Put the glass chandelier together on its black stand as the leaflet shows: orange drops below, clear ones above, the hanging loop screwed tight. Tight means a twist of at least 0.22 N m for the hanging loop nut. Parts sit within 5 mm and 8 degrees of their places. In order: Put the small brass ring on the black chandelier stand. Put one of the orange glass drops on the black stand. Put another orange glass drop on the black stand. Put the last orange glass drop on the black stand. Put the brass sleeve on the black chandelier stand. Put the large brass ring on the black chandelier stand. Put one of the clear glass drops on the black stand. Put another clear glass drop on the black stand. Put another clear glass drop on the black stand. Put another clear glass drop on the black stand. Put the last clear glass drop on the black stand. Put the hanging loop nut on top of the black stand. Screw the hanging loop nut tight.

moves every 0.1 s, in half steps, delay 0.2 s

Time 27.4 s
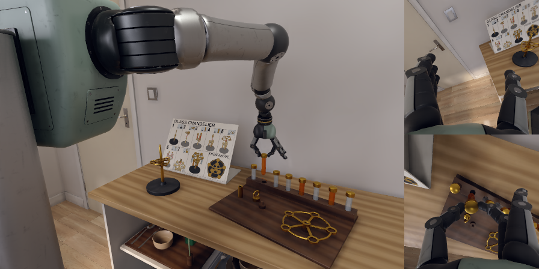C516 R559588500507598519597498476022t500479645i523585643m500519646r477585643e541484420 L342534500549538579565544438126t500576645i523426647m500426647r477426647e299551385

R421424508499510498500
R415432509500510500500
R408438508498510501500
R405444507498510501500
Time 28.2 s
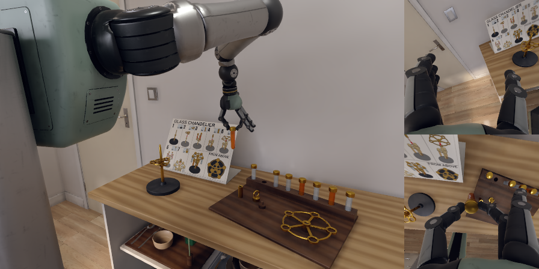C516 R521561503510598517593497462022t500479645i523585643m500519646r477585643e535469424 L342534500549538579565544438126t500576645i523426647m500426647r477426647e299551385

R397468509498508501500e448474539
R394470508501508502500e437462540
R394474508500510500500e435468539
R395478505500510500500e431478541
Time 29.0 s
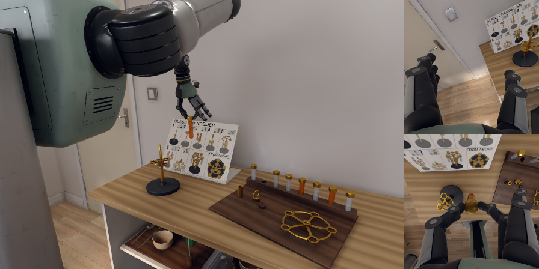C516 R475550508512598515586497450022t500479645i523585643m500519646r477585643e508457441 L342534500549538579565544438126t500576645i523426647m500426647r477426647e299551385

R394504506501510502500e406496531
R394512508501508502500e405506529
R398524506500508500500
R406540504500510500500
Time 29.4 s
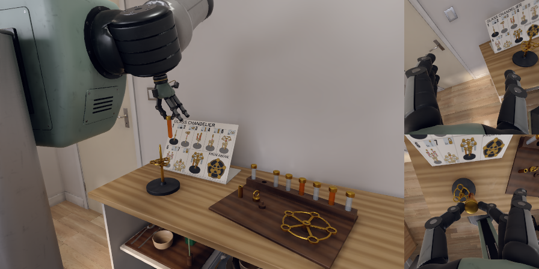C516 R452551511513598514582497444022t500479645i523585643m500519646r477585643e488457447 L342534500549538579565544438126t500576645i523426647m500426647r477426647e299551385

R432562503501510502500
R459576503501506502500
R483578497
R498566496502502499500
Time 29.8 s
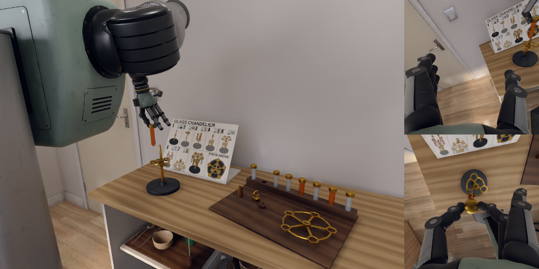C516 R435564512514598512579497438022t500479645i523585643m500519646r477585643e473467453 L341534500549538579565544438126t500576645i523426647m500426647r477426647e299551385

R502546495e493540508
R500526496
R501510497
hold
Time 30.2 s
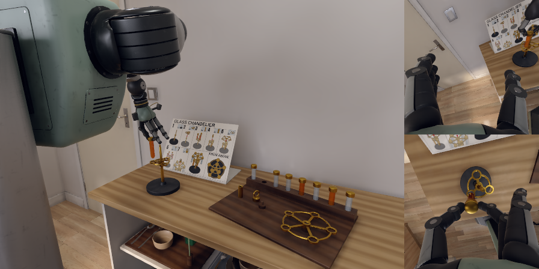C516 R435575512514598513578497437022t500479645i523585643m500519646r477585643e472475454 L342534500549538579565544438126t500576645i523426647m500426647r477426647e299551385

hold
hold
hold
hold
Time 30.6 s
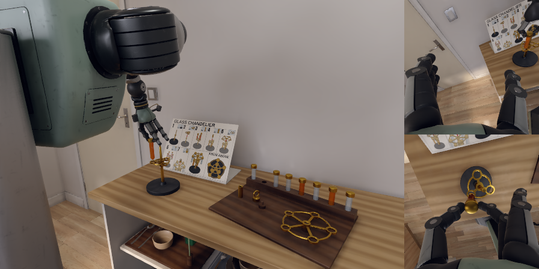C516 R435576512514598513578497438022t500479645i523585643m500519646r477585643e472475454 L342534500549538579565544438126t500576645i523426647m500426647r477426647e299551385

R503496496
hold
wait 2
R503512496
R504526494
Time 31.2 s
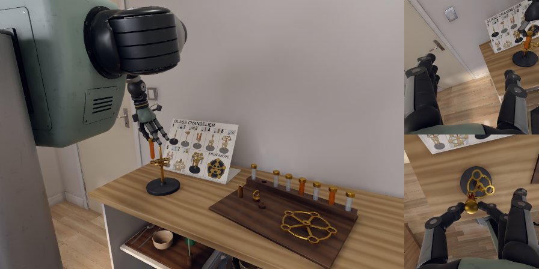C516 R435576512514598513578497438022t500479645i523585643m500519646r477585643e472475454 L342534500549538579565544438126t500576645i523426647m500426647r477426647e299551385

R502530495
R503526496
R501526497
R500530496
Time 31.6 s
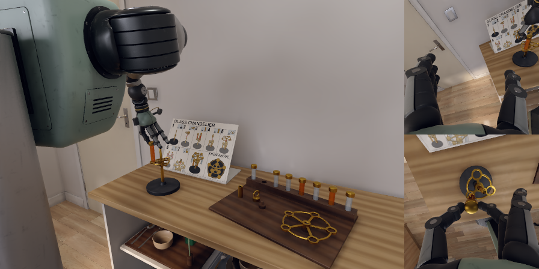C516 R435582512514598513578497437022t500479645i523585643m500519646r477585643e472479455 L342534500549538579565544438126t500576645i523426647m500426647r477426647e299551385

R500540496
R503546496
R503544496
R501536497
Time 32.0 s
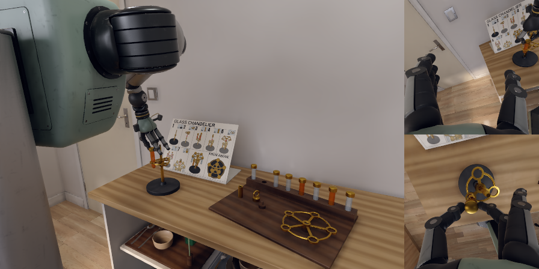C516 R435589512514598513578497437022t500479645i523585643m500519646r477585643e470485455 L342534500549538579565544438126t500576645i523426647m500426647r477426647e299551385

R500528496
R501520497
R501512497e498526501
R501506497e502522499
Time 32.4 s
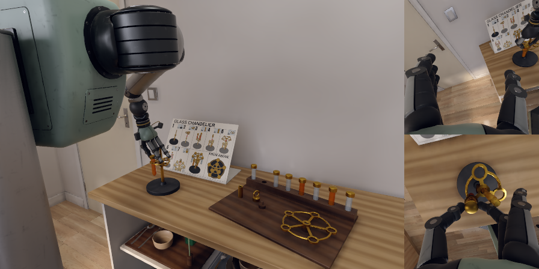C516 R435598512514598513578497437022t500479645i523585643m500519646r477585643e469490456 L342534500549538579565544438126t500576645i523426647m500426647r477426647e299551385

hold
hold
hold
hold
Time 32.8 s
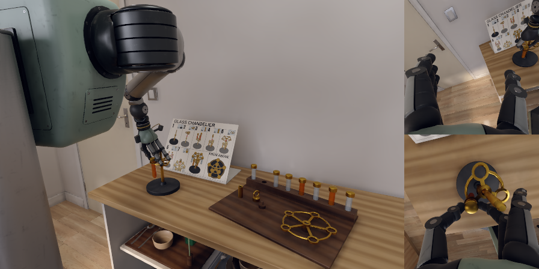C516 R435599512514598513578497437022t500479645i523585643m500519646r477585643e470492456 L342534500549538579565544438126t500576645i523426647m500426647r477426647e299551385

hold
hold
R503500496
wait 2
R501498497
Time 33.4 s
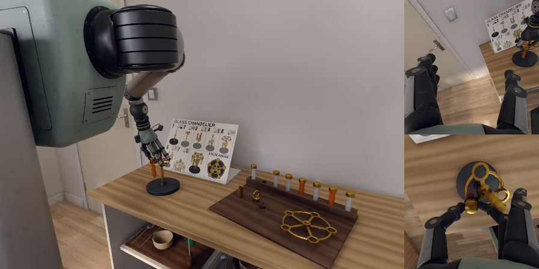C516 R435599512514598513578497437022t500479645i523585643m500519646r477585643e470493456 L342534500549538579565544438126t500576645i523426647m500426647r477426647e299551385

R501500497
hold
hold
hold
